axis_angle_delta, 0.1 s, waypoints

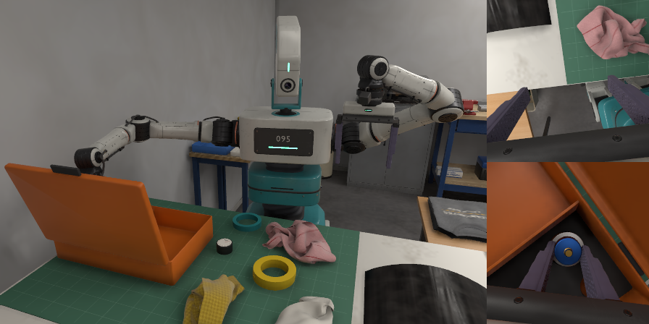R 509 -498 42, 21 15 -97, 59 -81 0, 41. L 323 242 281, -1 0 -100, -13 -99 0, 126. Base. Camera 1317 96 629, -92 -19 -34, -19 98 -1

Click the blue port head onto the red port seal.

right position: 0.1 -0.1 -0.1; rotation: -0.62 -0.70 -0.34 0.3; gripper: 5.0
left position: 0.0 0.0 0.0
base: 0.0 0.0 0.0
